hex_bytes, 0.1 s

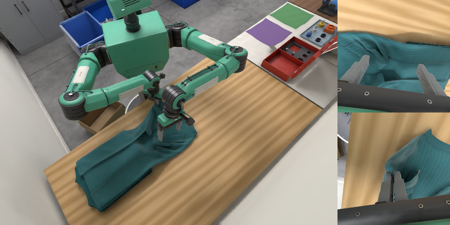R -139 967 650, 0 100 0, 93 0 -38, 4. L -51 805 377, -14 96 -25, -77 -26 -58, 90. Base. Camera 1900, -6 86 51, 100 7 0

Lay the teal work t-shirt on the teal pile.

82A7968167F97F4827FAB8008008008008008002EC800800800
